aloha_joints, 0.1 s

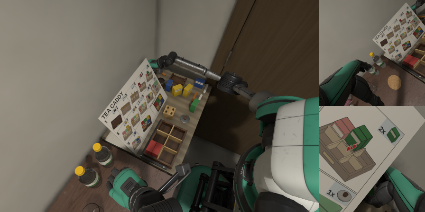R joints 65 45 -43 55 61 -47 -3, 710 -421 86, 18 0 -98, 98 3 18, 25, tips 15 19 125, 15 75 125, 6 44 74, -10 40 66, -21 39 60. L joints 65 56 -22 129 72 -104 36, 429 205 311, 0 0 -100, -96 27 0, 96, tips 15 12 123, 21 -106 124, 4 -106 125, -13 -107 122, -28 -104 102. Torso joints 238. Base. Camera 346 254 848, 21 -53 -82, -90 -42 4
[1.129, 0.973, -0.389, 2.249, 1.259, -1.819, 0.635, 1.00, 0.015, 0.012, 0.123, 0.021, -0.106, 0.124, 0.004, -0.106, 0.125, -0.013, -0.107, 0.122, -0.028, -0.104, 0.102, 1.130, 0.782, -0.754, 0.961, 1.062, -0.816, -0.049, 0.26, 0.015, 0.019, 0.125, 0.015, 0.075, 0.125, 0.006, 0.044, 0.074, -0.010, 0.040, 0.066, -0.021, 0.039, 0.060, 0.238, 0.000, 0.000, 0.000]

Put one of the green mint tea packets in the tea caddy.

[1.130, 0.973, -0.390, 2.249, 1.259, -1.820, 0.635, 1.00, 0.015, 0.012, 0.123, 0.021, -0.106, 0.124, 0.004, -0.106, 0.125, -0.013, -0.107, 0.122, -0.028, -0.104, 0.102, 1.110, 0.768, -0.758, 0.956, 1.050, -0.791, -0.039, 0.26, 0.015, 0.019, 0.125, 0.015, 0.074, 0.125, 0.006, 0.044, 0.074, -0.010, 0.040, 0.066, -0.021, 0.039, 0.060, 0.238, 0.000, 0.000, 0.000]
